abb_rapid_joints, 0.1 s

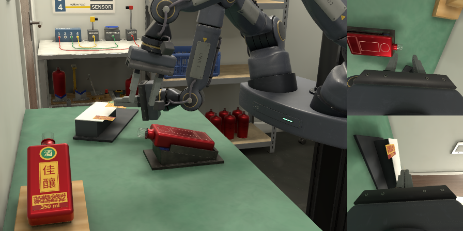R joints -30 72 -25 105 -119 73 82, 585 -232 913, 77 -63 -12, 9 -8 99, 0. L joints -35 56 -22 65 -3 55 97, 618 1 989, 23 -5 -97, 94 -25 24, 40. Torso joints 539. Base. Camera 1059 929 1291, -47 -82 -32, -87 49 2
T_ROB_R: MoveAbsJ [-29.7,71.8,-25.3,104.8,-119.0,72.7,81.9], vmax, fine, tool0;
T_ROB_R: g_MoveTo 0.2;
T_ROB_L: MoveAbsJ [-34.6,56.3,-22.4,64.6,-2.7,54.7,97.2], vmax, fine, tool0;
T_ROB_L: g_MoveTo 40.1;
Set_torso [539.5];
Set_base [0.0,0.0,0.0];

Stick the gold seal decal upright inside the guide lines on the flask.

T_ROB_R: MoveAbsJ [-31.5,67.4,-25.7,107.2,-118.3,72.0,79.5], vmax, fine, tool0;
T_ROB_R: g_MoveTo 0.0;
T_ROB_L: MoveAbsJ [-34.5,56.4,-22.3,64.5,-2.6,54.8,97.1], vmax, fine, tool0;
Set_base [0.0,-0.1,0.0];
